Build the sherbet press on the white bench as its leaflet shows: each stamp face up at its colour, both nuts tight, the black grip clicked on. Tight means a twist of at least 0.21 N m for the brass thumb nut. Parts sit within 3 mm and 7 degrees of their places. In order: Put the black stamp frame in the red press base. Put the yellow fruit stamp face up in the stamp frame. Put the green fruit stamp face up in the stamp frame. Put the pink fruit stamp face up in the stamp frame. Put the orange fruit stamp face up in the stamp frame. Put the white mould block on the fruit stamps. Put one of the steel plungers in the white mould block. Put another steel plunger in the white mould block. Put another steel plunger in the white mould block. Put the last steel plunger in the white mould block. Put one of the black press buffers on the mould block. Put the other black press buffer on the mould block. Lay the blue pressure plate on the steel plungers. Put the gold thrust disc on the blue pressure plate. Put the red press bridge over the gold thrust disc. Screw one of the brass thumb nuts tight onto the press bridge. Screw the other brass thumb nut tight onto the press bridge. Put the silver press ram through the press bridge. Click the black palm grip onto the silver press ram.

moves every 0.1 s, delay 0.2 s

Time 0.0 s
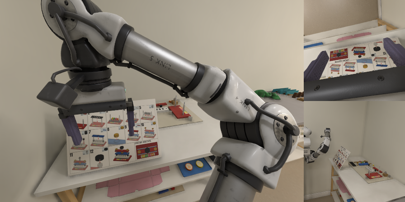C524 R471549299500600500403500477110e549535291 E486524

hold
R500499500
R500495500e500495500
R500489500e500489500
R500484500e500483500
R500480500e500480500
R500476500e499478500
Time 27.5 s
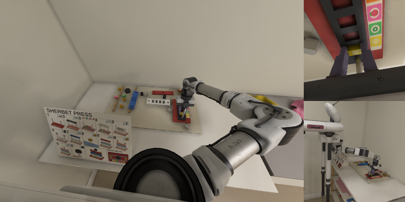C550 R551657352497598480599500488026e582569284 E507550

hold
hold
hold
hold
hold
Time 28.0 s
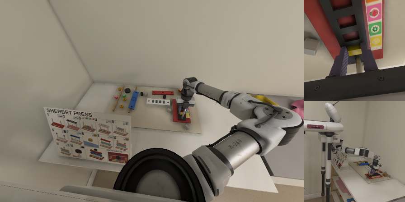C550 R551657352497598480599500487036e582569284 E507550

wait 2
R496489502501499500500
R490478505501497500500
R476478511501495499500
R461484516502492499500
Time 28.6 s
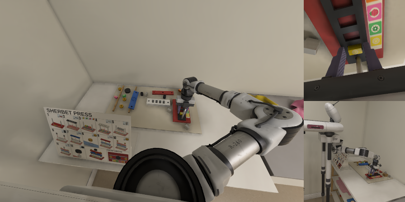C550 R549653352497598480599501488036e582566285 E507550

R453490519502490500500
R453493520502490500500
R453495520503490500500
R452496520503490501507
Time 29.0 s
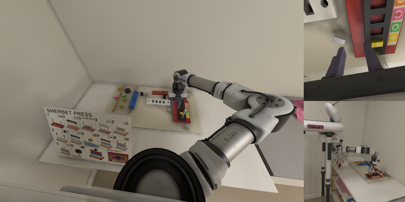C550 R533647360500599483600500501036e575564297 E507550

R451497520503490501500
R452498521503490501500
R452499521503490501500
R452500520503490500500
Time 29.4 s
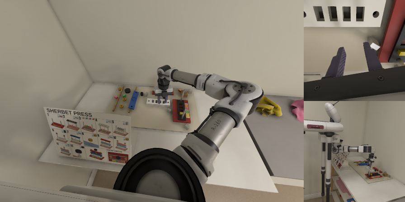C550 R511645368502599487599500516043e564565310 E507550

R452501520503490500500
R452501520502490501500
R452502520502490502500
R452502520503490501500
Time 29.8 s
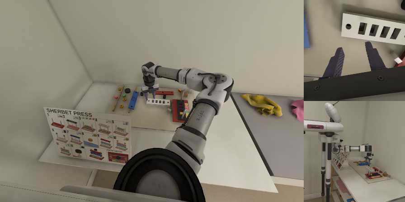C550 R490645377503600491595500531043e549567322 E507550

R452503520503491501500
R452504520503490501500
R452506520503490501500
R452507520503490502500
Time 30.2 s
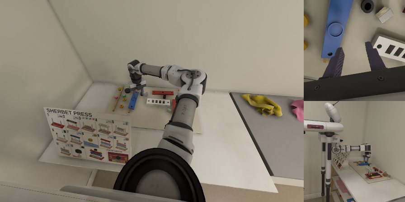C550 R469646386502600495589500545043e531571331 E507550

R453510520503490502500
R457512518503491501500
R469516513502494501500
R482518508501496501500
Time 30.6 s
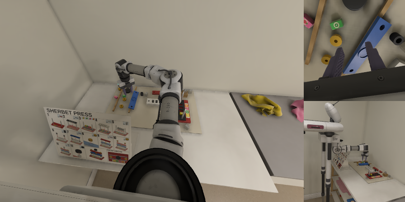C550 R448650395501600499581500558043e511576336 E507550

R493512504
hold
R500500500
hold
